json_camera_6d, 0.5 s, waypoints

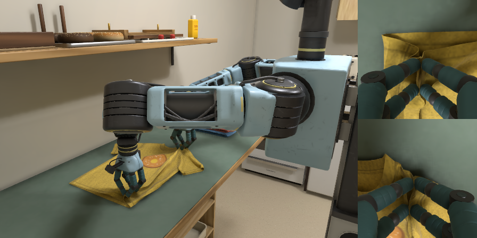R 24 115 1129, 1 95 31, 85 16 -51, 0, tips 18 -11 130, 19 4 130, -19 -2 128, -19 -17 129. L -154 229 866, 1 95 32, -85 -16 51, 0, tips 19 12 130, 19 -4 131, -19 -5 132, -19 11 132. Base. Camera 1315, -1 -95 -32
{"right": {"position": [0.024, 0.115, 1.129], "rotation": [0.530, -0.270, 0.804, 0.848, 0.161, -0.505], "gripper": 0.000, "thumb": [0.018, -0.011, 0.130], "index": [0.019, 0.004, 0.130], "middle": [-0.019, -0.002, 0.128], "ring": [-0.019, -0.017, 0.129]}, "left": {"position": [-0.154, 0.229, 0.866], "rotation": [-0.535, 0.272, -0.800, -0.845, -0.160, 0.510], "gripper": 0.000, "thumb": [0.019, 0.012, 0.130], "index": [0.019, -0.004, 0.131], "middle": [-0.019, -0.005, 0.132], "ring": [-0.019, 0.011, 0.132]}, "base": [0.000, 0.000, 0.000]}

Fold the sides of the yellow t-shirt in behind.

{"right": {"position": [0.024, 0.115, 1.129], "rotation": [0.531, -0.270, 0.803, 0.848, 0.161, -0.505], "gripper": 0.000, "thumb": [0.019, 0.013, 0.115], "index": [0.019, -0.034, 0.101], "middle": [-0.019, -0.032, 0.102], "ring": [-0.019, 0.017, 0.109]}, "left": {"position": [-0.152, 0.236, 0.872], "rotation": [-0.534, 0.272, -0.801, -0.845, -0.161, 0.509], "gripper": 0.000, "thumb": [0.019, -0.001, 0.123], "index": [0.019, 0.015, 0.115], "middle": [-0.019, 0.016, 0.115], "ring": [-0.019, -0.013, 0.116]}, "base": [0.000, 0.000, 0.000]}
